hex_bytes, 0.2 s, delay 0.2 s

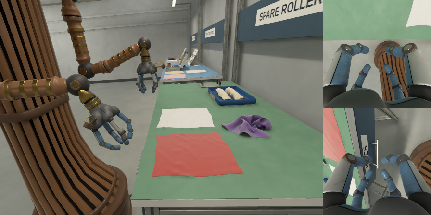R -189 361 608, 48 87 -4, -57 35 74, 44, tips 0 -32 179, 31 0 178, 0 31 178, -33 0 178. L -104 262 1086, 0 100 0, 66 0 -75, 70, tips 0 45 179, 44 0 179, 0 -45 179, -44 0 179. Base. Camera 1186, -2 34 94, 100 7 0

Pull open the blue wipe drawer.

8268249708627907F2CF08007FF80D82F80081080082F8107F280080D804802803800800800A44800800800800800800800800800800800800800800800
